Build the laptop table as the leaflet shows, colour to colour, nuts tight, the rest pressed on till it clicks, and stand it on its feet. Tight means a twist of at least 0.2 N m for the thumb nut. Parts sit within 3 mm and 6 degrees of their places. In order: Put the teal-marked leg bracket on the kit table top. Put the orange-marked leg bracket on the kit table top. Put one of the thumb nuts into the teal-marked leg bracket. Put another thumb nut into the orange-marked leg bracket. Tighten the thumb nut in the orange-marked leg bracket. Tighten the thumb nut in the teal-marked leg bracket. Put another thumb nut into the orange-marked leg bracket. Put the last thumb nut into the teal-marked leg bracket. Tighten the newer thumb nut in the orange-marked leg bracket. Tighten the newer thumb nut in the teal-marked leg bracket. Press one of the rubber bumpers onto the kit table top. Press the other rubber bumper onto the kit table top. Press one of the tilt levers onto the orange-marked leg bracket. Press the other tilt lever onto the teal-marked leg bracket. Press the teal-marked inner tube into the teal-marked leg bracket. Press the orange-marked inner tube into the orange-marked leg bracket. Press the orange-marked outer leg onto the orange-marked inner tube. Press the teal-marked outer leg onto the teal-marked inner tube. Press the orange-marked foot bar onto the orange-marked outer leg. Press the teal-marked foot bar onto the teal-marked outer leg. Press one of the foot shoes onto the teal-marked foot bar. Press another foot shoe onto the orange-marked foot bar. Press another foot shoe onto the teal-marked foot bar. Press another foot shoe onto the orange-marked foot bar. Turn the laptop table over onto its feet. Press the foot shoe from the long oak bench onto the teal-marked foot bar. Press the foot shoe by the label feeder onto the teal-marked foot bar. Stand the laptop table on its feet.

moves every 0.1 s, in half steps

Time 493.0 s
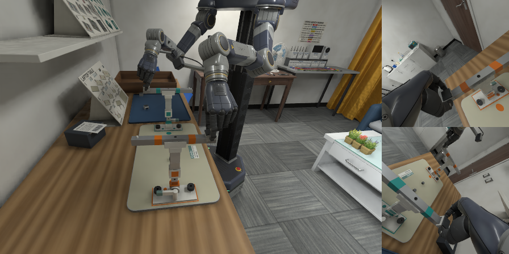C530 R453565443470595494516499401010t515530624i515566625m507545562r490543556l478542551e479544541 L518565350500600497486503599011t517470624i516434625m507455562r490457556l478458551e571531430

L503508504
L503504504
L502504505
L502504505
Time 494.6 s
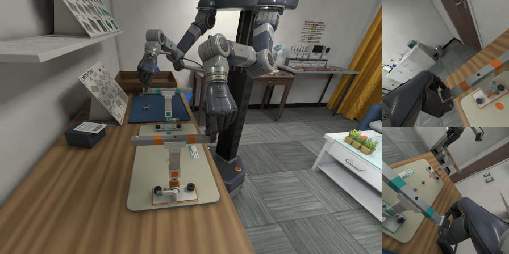C530 R453566443471595495516499401014t515527624i515568625m507545562r490543556l478542551e479544541 L518567350501600498486502599014t517473624i516432625m507455562r490457556l478458551e572531430

Rt500496500i500504500 L501500503t500504500i501497500
Rt500494500i500504500m500499505r500499502l500499504 Lt499506500i499496500m500501505r500502504l501502502
Ri500502500m500499506r500498506l500499503 Li499498500m500501506r500501504l501503503
Rm499500507r500499504l501498506 Li499499500m499500506r500502507l500502505
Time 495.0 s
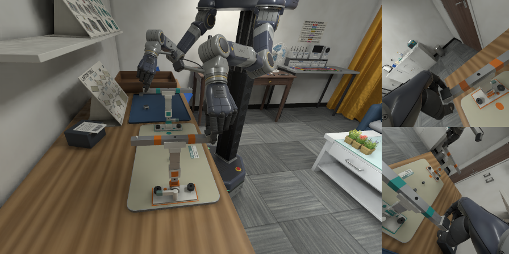C530 R453566443471595495516499401021t515522624i515572625m507544568r490541560l478541554e479544541 L518567350501600498486502599021t516478624i516428625m507456567r490458559l479461554e572532430

Rm499500506l500499503 Lt499501500m499500506r500500504
Rm500500505r500500502l500500503 L501494503m500500506r500500503l500500503
Rl500500502 L501482503m500501504r500500502
Rm500500502r500500502 L499470502m500500502r500500502l501500502
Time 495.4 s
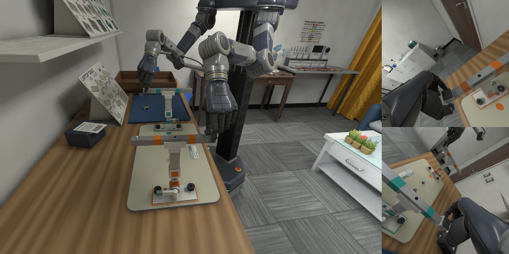C530 R453566443471595495516499401022t515521624i515572625m506544573r490541563l478540558e479544541 L518564349501600498486503599022t515479624i515428625m506457574r490459564l478461557e572531430

Rr500500502l501500501 L499466502
Rr500500502l501500501 L499468502r500501502l500500502
Rr500500502 L501478503
Ll500500501
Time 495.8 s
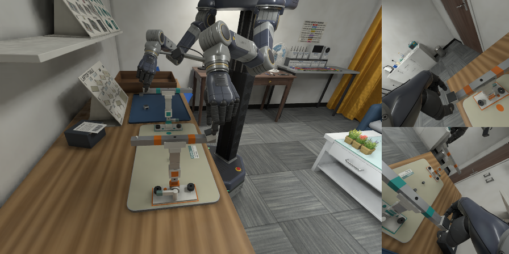C530 R453566443471595495516499401022t515521624i515572625m506543574r490541565l479540559e479544541 L518559349501600498486502599022t515479624i515428625m506457574r490460566l478461560e571528429

Rr500499501
Lt500496500i500504500
Rr500499501 Lt500495500
Li500505500
Lt500496500i500505500
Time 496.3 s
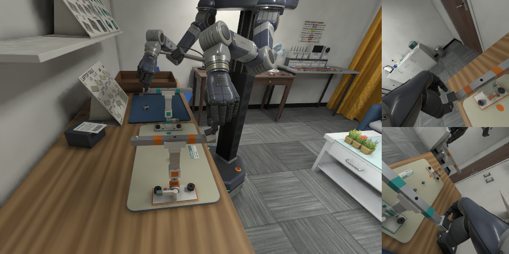C530 R453566443471595495516499401022t515521624i515572625m506543574r490540566l479540559e479544541 L518559349501600498486502599015t515474624i516432625m506457574r490460566l479461560e571529429

Lt500496500i500505500
Li500505500
Lt500496500i500505500
Lt499496500i500505500
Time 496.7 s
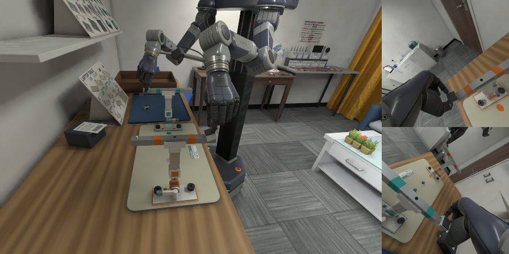C530 R453566443471595495516499401022t515521624i515572625m506543574r490540566l479540559e479544541 L518559349501600498486502599007t516470624i516439626m506457574r490460566l479461560e571529429

Lt499496500i500505500
Lt499496500i500505500
Lt500496500i500506500
Lt500496500i501506500
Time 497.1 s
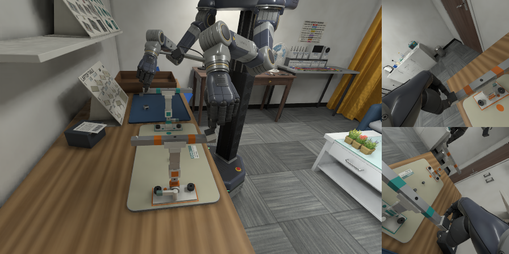C530 R453566443471595495516499401022t515521624i515572625m506543574r490540566l479540559e479544541 L518559349501600498486502599000t515465625i516444626m506457574r490460566l479461560e571529429

Lt500499500i500502499
Lt501491497i502510496m500500499r500500499l500500499
Lt501490497i502511496m500500497r500500497l501500498
L501502503t501488497i502509497m500500497l501500497
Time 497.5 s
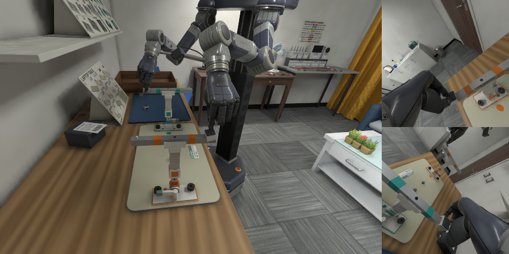C530 R453566443471595495516499401022t515521624i515572625m506543574r490540566l479540559e479544541 L518559349501600498486502599000t515463624i517453624m506457572r490460564l479461558e571529429

L501508503t501487497i501509497m500500497r500500497
L500510504t501485496i501509496m500500497r500500497l500500498
L503514504t502484495i502512495m500500497l500499498
L501510503t503484494i503514494m500500497r500499498l500499498
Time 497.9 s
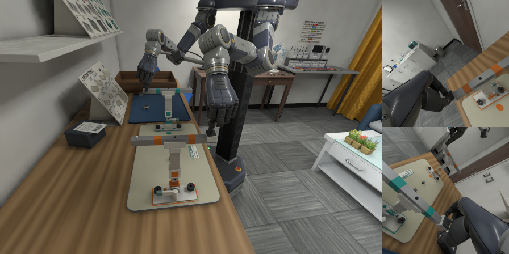C530 R453566443471595494516499401022t515521624i515572625m506543574r490540566l479540559e479544541 L518561350501600497486503599000t514461625i517452625m506456568r490460561l479460555e571529429

L502510501t503483494i503515494m500500497r500499498l500499498
Lt503482493i503516493m500499498l500499498
Lt503480493m500499498r499499498
L500500500t503479492i503517492l500499498
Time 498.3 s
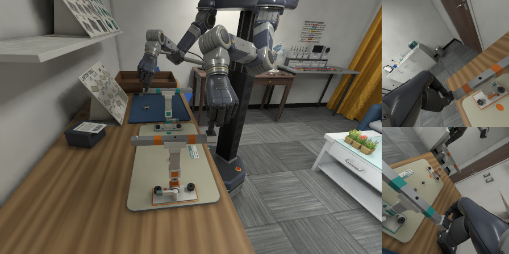C530 R453566443471595494516499401022t515521624i515572625m506543574r490540566l479540559e479544541 L518561350501600497486503599000t513462625i517453624m506455565r490459559l479459553e571529429

L500492500t504479492m500500499
L502486501t503484494i502511495m500500501r500500501l500500501
L502480501t502494498i499499500m500501505r500500503
L503484504t501502500i498491501m500500506r500501504l500501504
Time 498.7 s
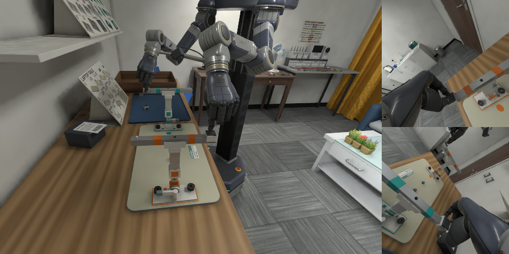C530 R453566442471595495516499401022t515521624i515572625m506543574r490540566l479540559e479544541 L518559349501600498486502599000t514460624i518449625m506456568r490459560l478459554e571529429

Lt501503500m500500506r500500502
Li499495500m500500505r500500502
Lr500500502l500500502
hold
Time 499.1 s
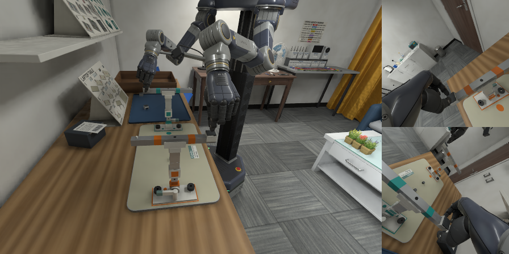C530 R453566443471595495516499401022t515521624i515572625m506543574r490540566l479540559e479544541 L518559349501600498486502599000t515463624i516443625m506456574r490459563l478460557e571528429

Lr500500502
Lr500500502l501500501
hold
Lr500501501
R502498505 L502496505l500501501
hold
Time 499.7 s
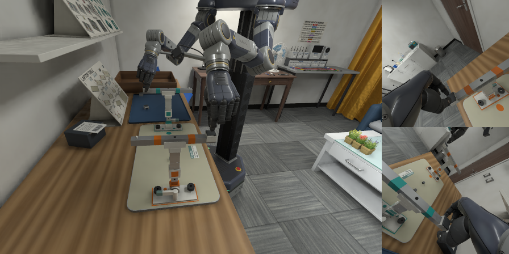C530 R453566443471595495516499401022t515521624i515572625m506543574r490540566l479540559e479544541 L518559349501600498486502599000t515463624i516443625m506456574r490460566l479460559e571528429

hold
hold
R499472502 L501482503e499484490
R499448506499504502500 L501466503
R491458532496522503500 L503470504
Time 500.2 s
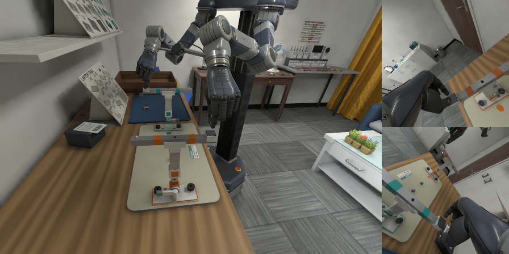C530 R453560443470595495515499401022t515521624i515572625m506543574r490540566l479540559e478543540 L518555349501600498486503599000t515463624i516443625m506456574r490460566l478461559e571527428

R481480563492544502500 L503484504
R477490579489556503500 L501492503501498498500
R475494582490560506500 L500496504
R474498584493560505500
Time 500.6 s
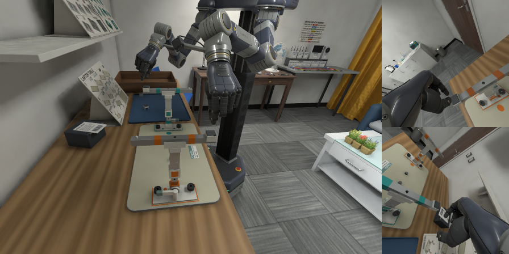C530 R448557458466594500476492403022t515521624i515572625m506543574r490540566l479540559e483551549 L518553349501600498485502599000t515463624i516443625m506456574r490460566l478461559e571525427

R474498584491560504500
R473500586491560504500
R472504587491560504500e524522527
R471506589493560505500
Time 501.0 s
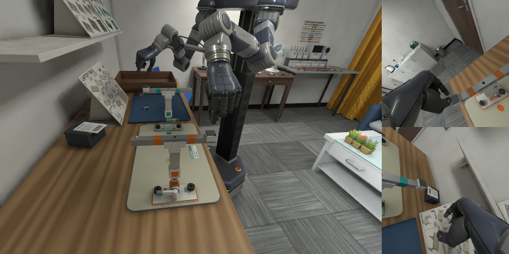C530 R442557477466594508436483425022t515521624i515572625m506543574r490540566l479540559e489558556 L518554349501600498485502599000t515463624i516443625m506456574r490460566l478461559e571525427

R470508591493560505500
R470512591491560504500
R470516591491560504500
R472518592493560505500
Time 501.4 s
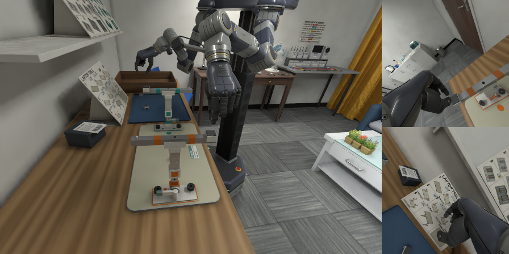C530 R435560497469594516410477462022t515521624i515572625m506543574r490540566l479540559e496562561 L518553349501600498485502599000t515463624i516443625m506456574r490460566l478461559e571525427

R472522592493560505500
R469528593491562504500
R470532591491560504500
R470534591491560504500
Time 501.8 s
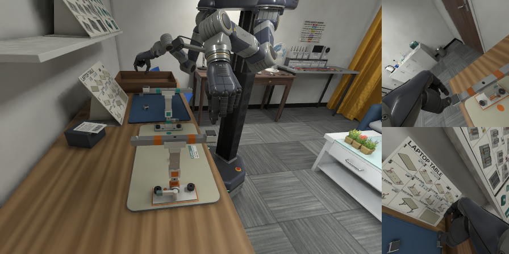C530 R430565515474594522404473503022t515521624i515572625m506543574r490540566l479540559e500564564 L518553349501600498485502599000t515463624i516443625m506456574r490460566l478461559e571525427

R470538591491560504500
R471544589491558504500
R472550587491558504500
R471554589491560504500
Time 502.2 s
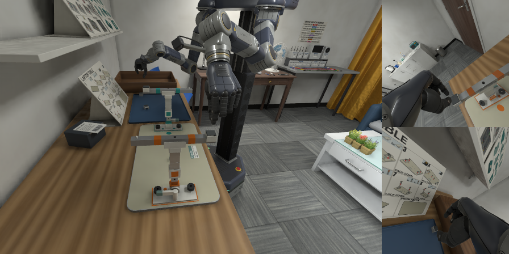C530 R423574535482595525416472547022t515521624i515572625m506543574r490540566l479540559e501565565 L518553349501600498485502599000t515463624i516443625m506456574r490460566l478461559e571525427

R472560587491560504500e482494504
R471566585491558504500
R471572585491558504500
R475578582490558506500
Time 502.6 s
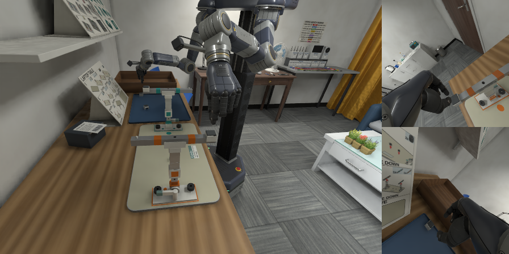C530 R416591556492597523452476584022t515521624i515572625m506543574r490540566l479540559e497563565 L518553349501600498485502599000t515463624i516443625m506456574r490460566l478461559e571525427

R478582577491556504500
R484576553494538503500
R493564528496518503500
R500536512499508502500
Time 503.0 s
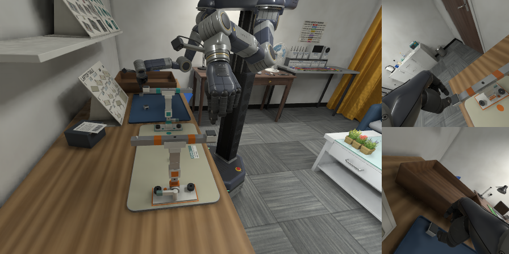C530 R412608568497598520480480596022t515521624i515572625m506543574r490540566l479540559e492561564 L518553350502600498485502599000t515463624i516443625m506456574r490460566l478461559e571525427

hold
hold
hold
hold
R499500502
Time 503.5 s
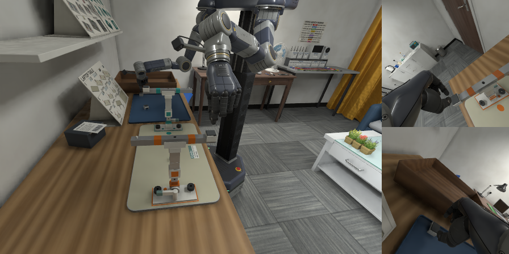C530 R412610568496598520481479596022t515521624i515572625m506543574r490540566l479540559e492561564 L518553350502600498485502599000t515463624i516443625m506456574r490460566l478461559e571525427

hold
L502498501
hold
hold
hold
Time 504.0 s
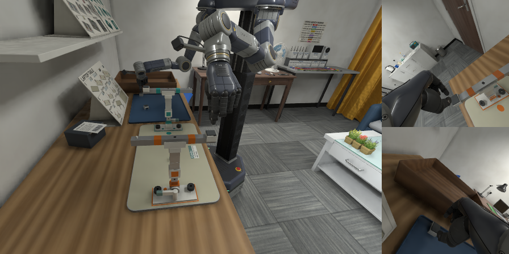C530 R412610568496598520481479596022t515521624i515572625m506543574r490540566l479540559e491561564 L518553349502600498485502599000t515463624i516443625m506456574r490460566l478461559e571525427

R502512501
R501526503
R499532502
R499530502
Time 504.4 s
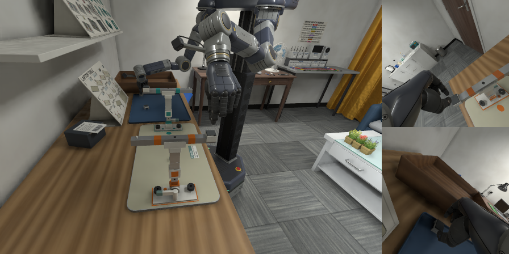C530 R412615568497598520481479596022t515521624i515572625m506543574r490540566l479540559e491560563 L518553349502600498485502599000t515463624i516443625m506456574r490460566l478461559e571525427

R502526501
R502520501
hold
R502502501
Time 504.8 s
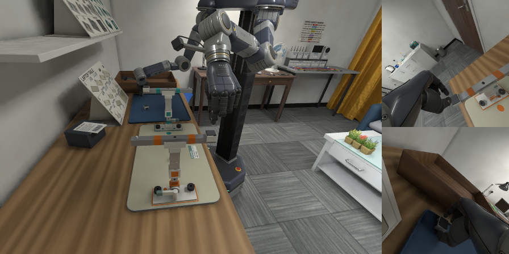C530 R412619568496598520481479596022t515521624i515572625m506543574r490540566l479540559e490560563 L518553349502600498485502599000t515463624i516443625m506456574r490460566l478461559e571525427

Rt500504500i500496500
Rt500505500
Ri500495500
Rt500504500i500495500
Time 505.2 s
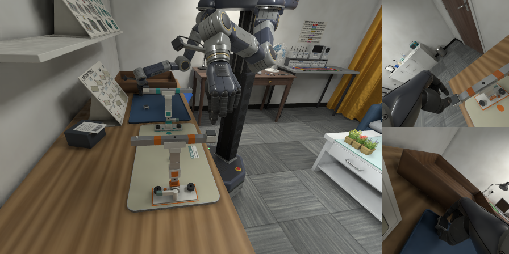C530 R412619568496598520481479596015t515525624i515569625m506543574r490540566l479540559e490560563 L518553349502600498485502599000t515463624i516443625m506456574r490460566l478461559e571525427

Rt500504500i500495500
Rt500504500i500498500
Rt501506498i501493498r500500499
Rt501514496i502485495m500500497r500500497l500500498
R503496499t502520494i503479493
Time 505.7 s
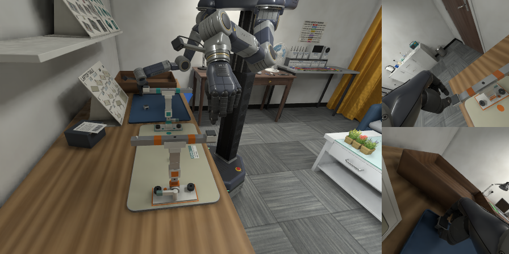C530 R412619568496598520481479596012t515527624i515565625m506543573r490540565l479540559e490560563 L518553349502600498485502599000t515463624i516443625m506456574r490460566l478461559e571525427

R507488483t502520494m500500497r500500497l501500497
R509484468t502521494m500500497r500500497
R508496470t502522493m500500497r500500497l501500498
R506512481m500500497r500500497l500500498
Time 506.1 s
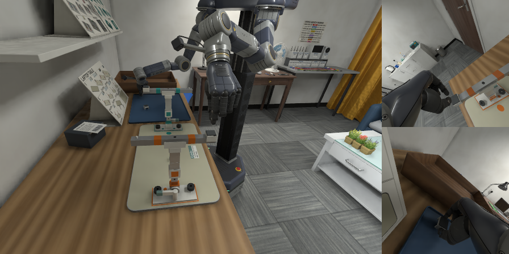C530 R413617563496598520481479596011t515528624i515564625m506544569r490540562l479540556e490559561 L518553349502600498485502599000t515463624i516443625m506456574r490460566l478461559e571525427

R505512491
Rt502521493m500500497r500500497l500500498
R501498503
Rm500500497r499501498l500501498
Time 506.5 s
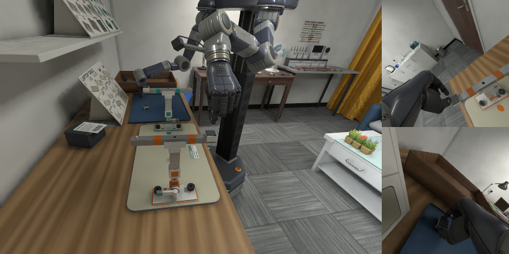C530 R413619561497598520481479596011t515528624i515564625m506544565r491540558l479540553e490559560 L518553349502600498485502599000t515463624i516443625m506456574r490460566l478461559e571525427

Rt501515496i502485496
Rt501505499i501495499m500500501r500500501l500500501
Rt500499500i500501500
Rt500498500i500502500
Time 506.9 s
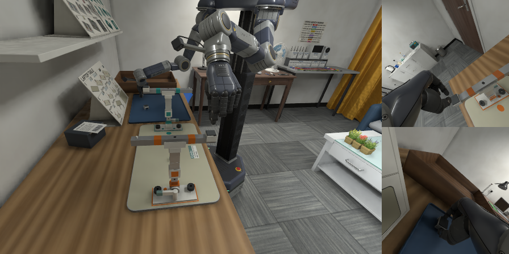C530 R413619561497598520481479596012t515527624i515566625m506543565r490540558l479540553e490559560 L518553349502600498485502599000t515463624i516443625m506456574r490460566l478461559e571525427

Rt500497500i500503500
Rt500496500i500503500
Rt500496500i500504500m500499503r500500502l500499502
Rm500500506l500499504
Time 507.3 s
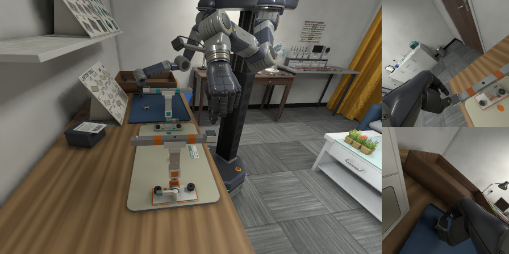C530 R413619562496598520481479596018t515523624i515570625m506543566r491540559l479540554e490559560 L518553349502600498485502599000t515463624i516443625m506456574r490460566l478461559e571525427

Ri500502500m500500506r500501504
Rm500501505r500501504l500500503
R502494501m500500502 L498496508500502500500t500505500i499495500
R502472501m500500502l501500502 L479484541500510500500t500514500i499487500
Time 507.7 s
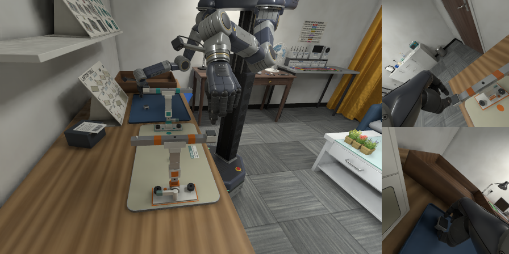C530 R413619561496598520481479596021t515522624i515572625m506543573r491540563l478539558e490559560 L518553349502600498485502599000t515463624i516443625m506456574r490460566l478461559e571525427

R502452501500498500500r499500502 L460470581500520500500t500515500i499485500
R502448501499484497500 L451468596500524500500
R503454502498466495500 L449472600502524501500
R505462496498452495500r500500501 L446480601502522501500i500499500
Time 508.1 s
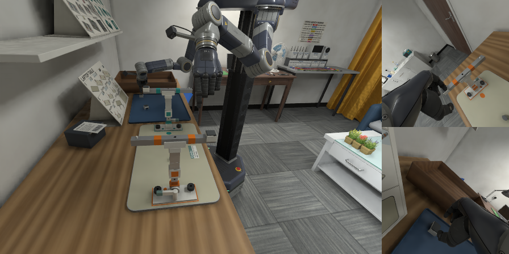C530 R414608561496598519468481593021t515522624i515572625m507543574r490540566l479539559e495562564 L507547369501600498502502600021t515478624i515428625m506456574r490460566l478461559e570531431

R504468489500444496500 L447486599500522500500e483512514
R503470481501442494500 L447492599501522498500e482508513
R505472478501442494500 L449500600503522499500
R506476473501442494500 L447508599502522501500
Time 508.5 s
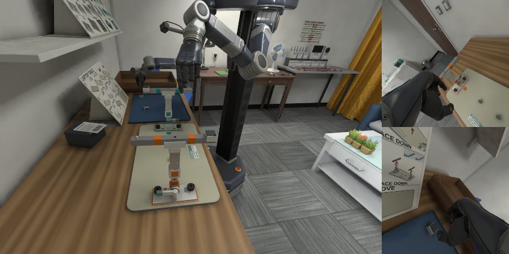C530 R414602558493598517435483574021t515522624i515572625m507543574r490540566l479539559e505566569 L497546388501600498517502599022t515479624i515428625m506456574r490460566l478461559e566535435

R507480472501442494500 L448514597502522501500
R507480467503440495500 L449522595503522499500
R509482464503440495500 L455526589503520499500e478512522
R510484462503442495500 L474516554
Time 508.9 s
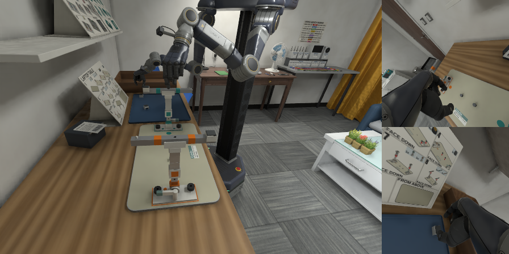C530 R415598550490598515408485536021t515522624i515572625m507543574r490540566l479539559e513568572 L485550410501600499533501594022t515479624i515428625m506456574r490460566l478461559e561539440

R509486459505442496500 L493504517
R509488455505442496500
R511492456505442496500
R511494456505442498500
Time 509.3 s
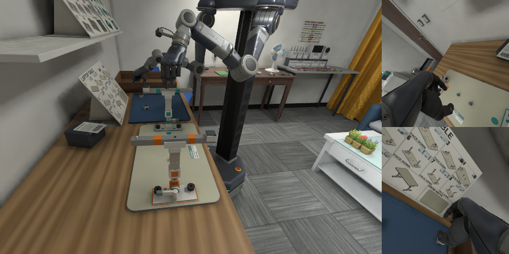C530 R417595539487598513402489486021t515522624i515572625m507543574r490540566l479539559e516568573 L482551414501600499536500593022t515479624i515428625m506456574r490460566l478461559e560539441

R511496456505442498500
R510496457505442498500
R508498456504442500500
R508502456504442500500
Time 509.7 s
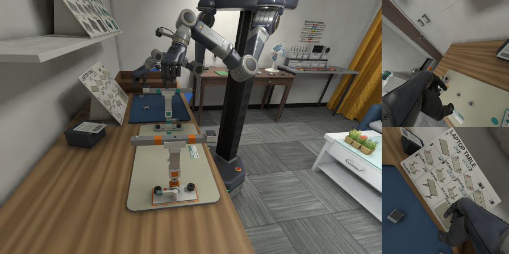C530 R418594530483598511414491449021t515522624i515572625m507543574r490540566l479539559e514568573 L482551414501600499536500593022t515479624i515428625m506456574r490460566l478461559e560539441

R510504457506442501500e472496510
R511506460506442501500
R509508466506446501500
R507504479502466501500
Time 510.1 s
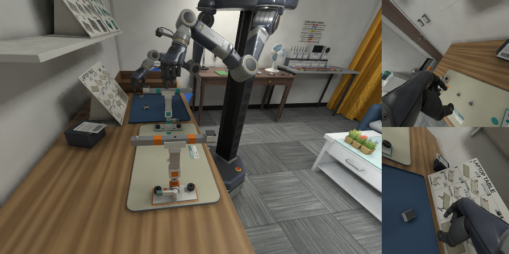C530 R420596520478597507449494414021t515522624i515572625m507543574r490540566l479539559e508567575 L482551414501600499536500593022t515479624i515428625m506456574r490460566l478461559e560539441

R503500495
hold
hold
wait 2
R503500499
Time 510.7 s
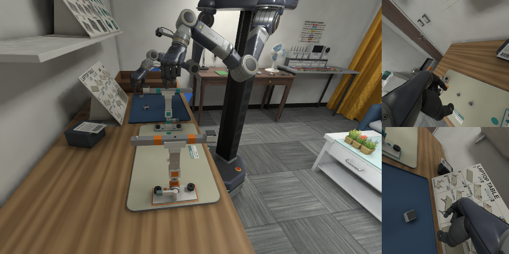C530 R420596519478597505453494412021t515522624i515572625m507543574r490540566l479539559e508567575 L482551414501600499536500593022t515479624i515428625m506456574r490460566l478461559e560539441

R504500497 L503500499
hold
hold
hold
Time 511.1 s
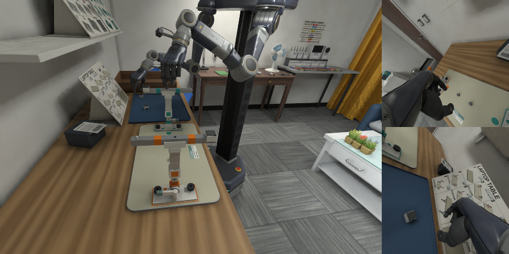C530 R420596519478597505453494412021t515522624i515572625m507543574r490540566l479539559e508567575 L483551413501600499536500593022t515479624i515428625m506456574r490460566l478461559e560539441

B500499496
B498494482
B496488464
B495484451
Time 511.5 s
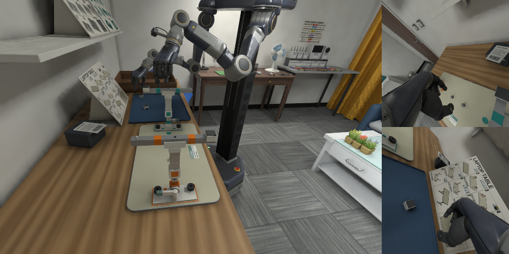C530 R419596529478597507448495415021t515522624i515572625m507543574r490540566l479539559e508567581 L475552420500600500541500591022t515479624i515428625m506456574r490460566l478461559e554539444

B494481443
B494481443
B495483450
B496488463
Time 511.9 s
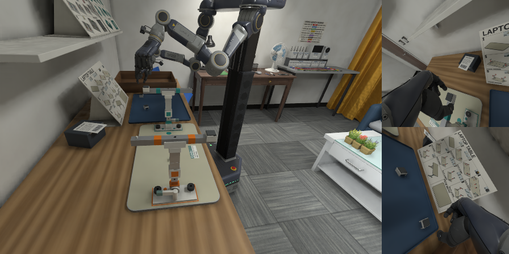C530 R414596568480597510433494426021t515522624i515572625m507543574r490540566l479539559e512567600 L450551451501600499557501582022t515479624i515428625m506456574r490460566l478461559e534539457

B498494480
hold
hold
hold
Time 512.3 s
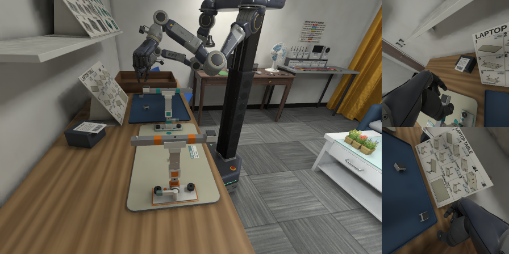C530 R415596571480597511432494427021t515522624i515572625m507543574r490540566l479539559e514567603 L448551453500600499558500581022t515479624i515428625m506456574r490460566l478461559e530539460

L502498505499502502500
hold
hold
hold
